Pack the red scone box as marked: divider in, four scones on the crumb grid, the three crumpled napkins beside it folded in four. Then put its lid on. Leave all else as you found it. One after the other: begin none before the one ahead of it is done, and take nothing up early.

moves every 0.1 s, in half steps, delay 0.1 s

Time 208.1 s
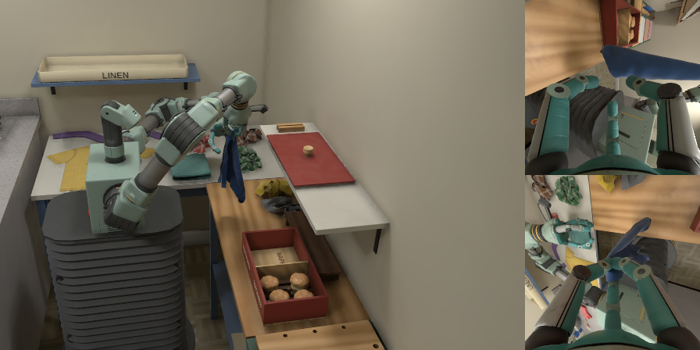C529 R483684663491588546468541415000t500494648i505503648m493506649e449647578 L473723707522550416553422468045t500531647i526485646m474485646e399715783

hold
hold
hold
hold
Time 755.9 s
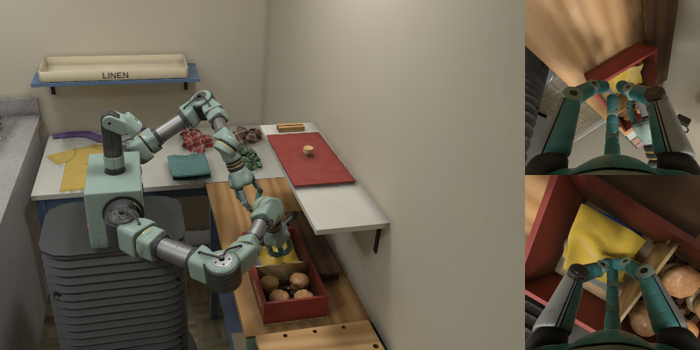C529 R524763600524591533523528407000t500493647i506504647m493504647e478719518 L499743637538591484588469535014t500515647i513493647m487492646e451678711

R485458476508500500500t500503498
R484462470508500500500
R485462468508500500500
R485466466508500500500
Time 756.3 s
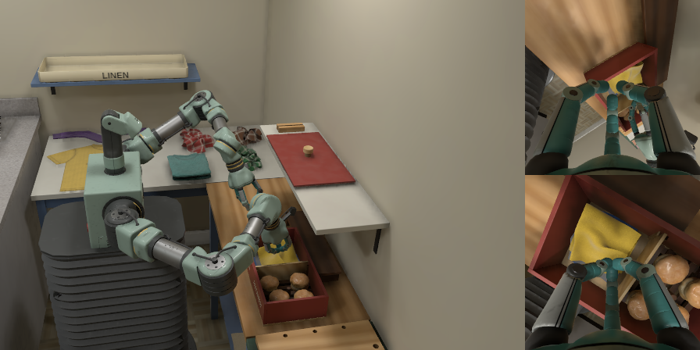C529 R523757597524590537523532408000t500492646i506504646m493503647e475718514 L499743637538591484588469535014t500515647i513493647m487492646e451678711

R486468464508500502500
R486470464508500502500
R486472462508502502500
R486472462506502499500
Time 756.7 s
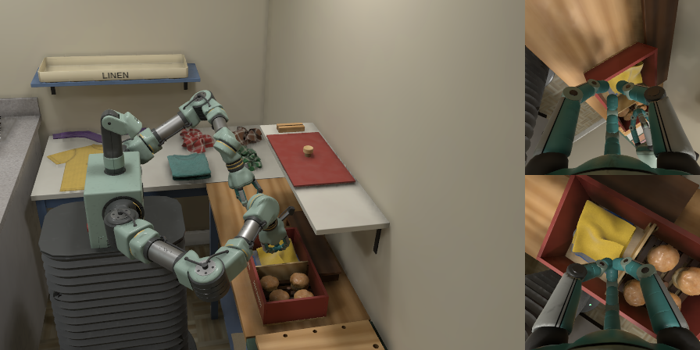C529 R520752590524588541523536409000t500492646i506504646m493503647e470717508 L499743637538591484588469535014t500515647i513493647m487492646e451678711

R487474460506500499500i495498498
R487474458506500499500
R485478458506500501500
R486480462
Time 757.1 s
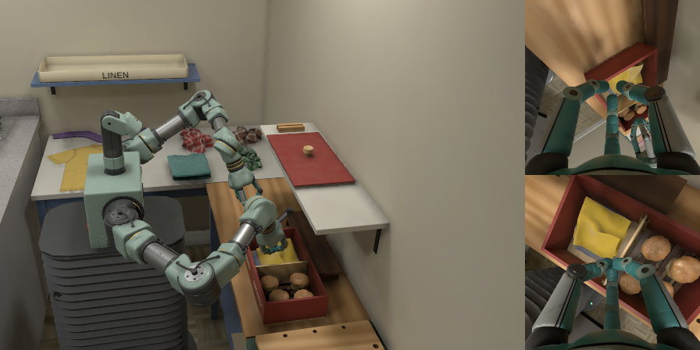C529 R518748583524586544522540411000t500492646i506504647m493503647e465717502 L499743637538591484588469535014t500515647i513493647m487492646e451678711

R487484466504500501500
R490486473
R492490480
hold
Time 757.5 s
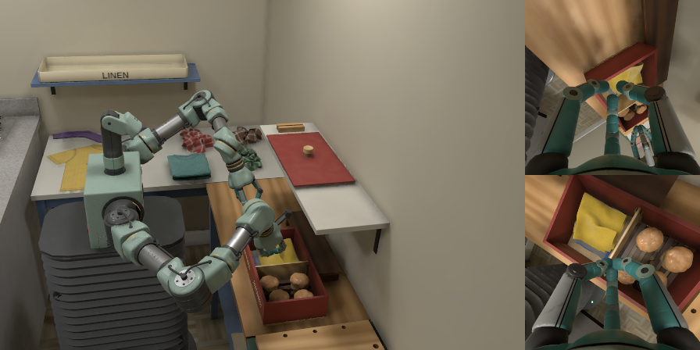C529 R516745577524585547522542412000t500492646i506504647m493503647e460717498 L499743637538591484588469535014t500515647i513493647m487492646e451678711

hold
R498496502
R498496502
hold
L495498503498500500500
R490492506498500500500t500494500i503503500m496502500 L491496510494500501500
